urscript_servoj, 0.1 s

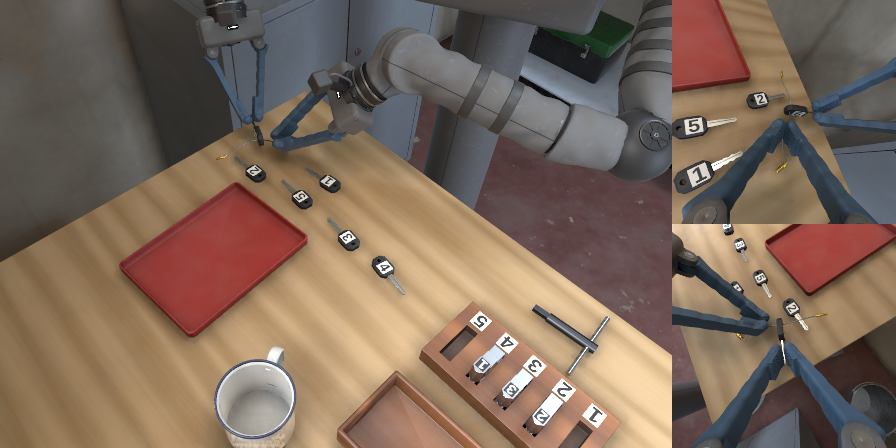R joints 87 101 -101 137 -111 52 -18, 390 -342 944, 44 37 -82, 64 -77 0, 1. L joints 62 3 -82 103 -152 67 29, 414 -278 932, 19 -72 -67, -81 -50 31, 0. Camera 1046 7 1586, -59 -18 -78, -32 95 3
servoj([1.5117, 1.7615, -1.7631, 2.3908, -1.9404, 0.9059, -0.3148]) # right
rq_move(253) # right
servoj([1.0773, 0.0544, -1.4263, 1.7938, -2.6586, 1.1641, 0.5143]) # left
rq_move(255) # left

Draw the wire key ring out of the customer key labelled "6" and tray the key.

servoj([1.5289, 1.7762, -1.7180, 2.4028, -1.9079, 0.9612, -0.3408]) # right
rq_move(255) # right
servoj([1.1055, 0.0543, -1.4109, 1.8135, -2.6433, 1.1931, 0.5169]) # left
